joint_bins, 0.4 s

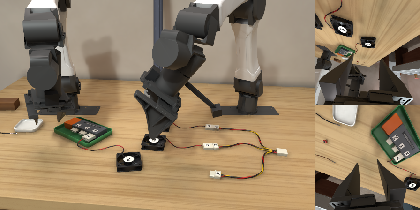R joints 11 4 110 69 97 -15, 291 -286 884, -3 -13 -99, -44 89 -10, 51. L joints 36 23 84 52 58 -52, 376 -4 906, -6 -61 -79, 100 -7 -1, 73. Camera 1000 4 1240, -91 -1 -41, -1 100 0

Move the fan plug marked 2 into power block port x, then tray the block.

done
